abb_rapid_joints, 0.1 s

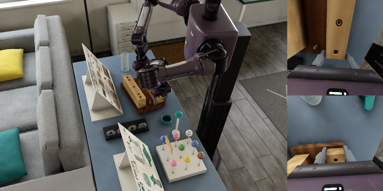R joints 89 51 -125 115 -57 -16 39, 359 -221 52, 0 0 -100, -93 -36 0, 50. L joints 83 10 -121 115 -63 -19 123, 267 22 52, 0 1 -100, -94 -35 0, 60. Torso joints 866. Base. Camera 495 1140 1257, -8 -69 -71, -100 10 2
T_ROB_R: MoveAbsJ [88.6,50.6,-125.2,115.1,-56.8,-15.7,39.1], vmax, fine, tool0;
T_ROB_R: g_MoveTo 50.3;
T_ROB_L: MoveAbsJ [83.1,9.7,-120.9,115.0,-63.4,-19.5,123.4], vmax, fine, tool0;
T_ROB_L: g_MoveTo 59.9;
Set_torso [866.5];
Set_base [0.0,0.0,0.0];

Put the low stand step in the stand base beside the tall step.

T_ROB_R: g_MoveTo 38.8;
T_ROB_L: g_MoveTo 38.7;
Set_base [-0.2,0.1,0.0];
